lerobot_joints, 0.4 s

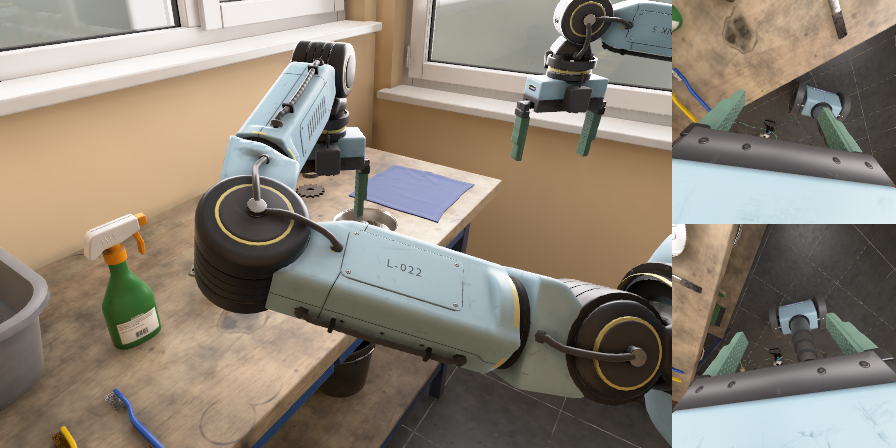R joints 123 2 -95 70 -57 97 -111, 419 46 289, 0 0 -100, 0 -100 0, 110. L joints 152 74 -130 104 108 -106 29, 357 445 242, 2 3 -100, 5 -100 -2, 102. Torso joints 269. Camera -270 520 580, 86 -13 -50, -15 -99 -1
{"right_j1.pos": 123.4, "right_j2.pos": 1.5, "right_j3.pos": -95.3, "right_j4.pos": 70.0, "right_j5.pos": -57.1, "right_j6.pos": 97.4, "right_j7.pos": -110.9, "right_grip.pos": 100, "left_j1.pos": 152.4, "left_j2.pos": 73.8, "left_j3.pos": -130.4, "left_j4.pos": 103.6, "left_j5.pos": 107.8, "left_j6.pos": -106.0, "left_j7.pos": 29.0, "left_grip.pos": 93, "t1.pos": 269.1}

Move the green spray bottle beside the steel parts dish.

{"right_j1.pos": 123.4, "right_j2.pos": 1.5, "right_j3.pos": -95.3, "right_j4.pos": 70.0, "right_j5.pos": -57.1, "right_j6.pos": 97.4, "right_j7.pos": -110.9, "right_grip.pos": 100, "left_j1.pos": 147.0, "left_j2.pos": 74.9, "left_j3.pos": -124.2, "left_j4.pos": 98.2, "left_j5.pos": 93.1, "left_j6.pos": -109.0, "left_j7.pos": 38.7, "left_grip.pos": 81, "t1.pos": 269.1}
